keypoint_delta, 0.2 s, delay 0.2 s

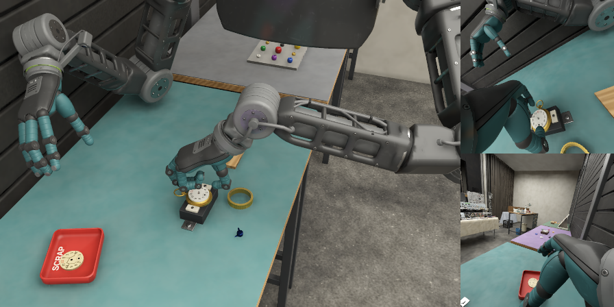R -272 494 614, 41 84 -35, -22 -28 -93, 96, tips 15 -12 123, 21 106 124, 4 106 125, -13 107 122. L -59 612 647, 0 100 0, 100 0 -9, 29, tips 16 -17 107, 16 -77 108, 7 -44 74, -10 -41 66. Base. Camera 660, 0 63 78, 100 0 0

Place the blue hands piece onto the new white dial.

R500500500t500500500 L540496457483501497519501504t501490498i501512499m500500500r500500500 B500500500
